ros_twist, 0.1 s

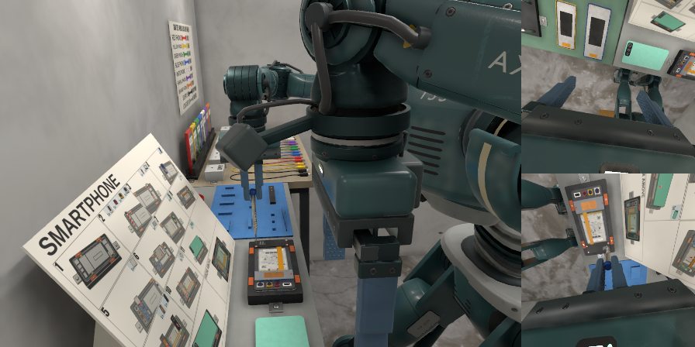R 390 -78 970, -1 0 -100, 100 8 -1, 13. L 301 315 1051, 0 0 -100, 0 -100 0, 110. Base. Camera 368 562 1248, 1 -94 -35, -100 1 -5

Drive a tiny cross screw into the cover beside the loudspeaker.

right_twist: {linear: {x: 0.002, y: 0.001, z: 0.004}, angular: {x: 0.00, y: 0.00, z: 0.00}}
right_gripper: {position: 0.000}
left_twist: {linear: {x: 0.000, y: 0.000, z: 0.000}, angular: {x: 0.00, y: 0.00, z: 0.00}}
left_gripper: {position: 0.110}
cmd_vel: {linear: {x: 0.000, y: 0.000}, angular: {z: 0.00}}
